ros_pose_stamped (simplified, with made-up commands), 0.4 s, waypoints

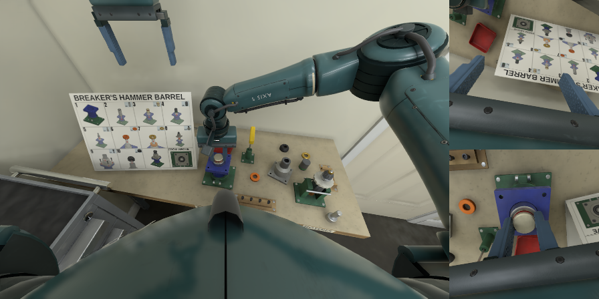R 423 23 130, 0 0 -100, -1 100 0, 30. L 499 185 407, 0 0 -100, 0 100 0, 110. Base. Head 0 50. Camera 107 0 545, 64 0 -77, 0 -100 0
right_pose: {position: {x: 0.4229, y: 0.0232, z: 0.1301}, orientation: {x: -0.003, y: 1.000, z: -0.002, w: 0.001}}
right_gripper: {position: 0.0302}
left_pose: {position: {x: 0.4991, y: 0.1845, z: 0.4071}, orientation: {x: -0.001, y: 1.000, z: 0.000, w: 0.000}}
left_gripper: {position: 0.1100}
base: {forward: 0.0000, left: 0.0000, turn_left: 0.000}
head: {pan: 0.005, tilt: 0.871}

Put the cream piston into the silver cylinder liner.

right_pose: {position: {x: 0.4228, y: 0.0231, z: 0.1285}, orientation: {x: -0.002, y: 1.000, z: -0.002, w: 0.001}}
right_gripper: {position: 0.0562}
left_pose: {position: {x: 0.4989, y: 0.1845, z: 0.4072}, orientation: {x: -0.001, y: 1.000, z: 0.000, w: 0.000}}
head: {pan: 0.004, tilt: 0.869}
